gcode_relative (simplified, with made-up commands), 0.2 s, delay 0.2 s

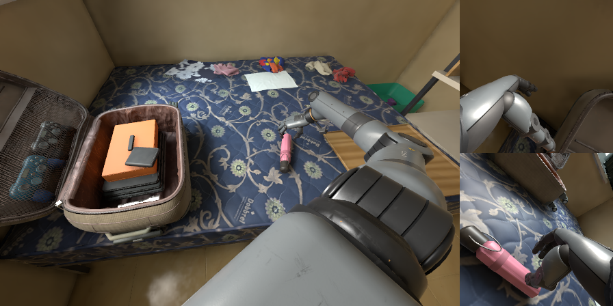R 426 -661 109, 10 -13 -99, 79 62 0, 42, tips 17 17 123, 26 76 125, 6 76 125, -15 76 121. L 555 468 334, 90 -13 -41, 4 -92 39, 96, tips 17 13 122, 29 -106 123, 6 -107 125, -18 -107 121. Base. Head -38 50. Camera 111 -48 723, 51 -40 -77, -62 -79 0

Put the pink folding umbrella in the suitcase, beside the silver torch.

T1 G91 G1 X0.1 Y-0.5 Z-0.6 A0.0 B0.0 C0.0 S42.6
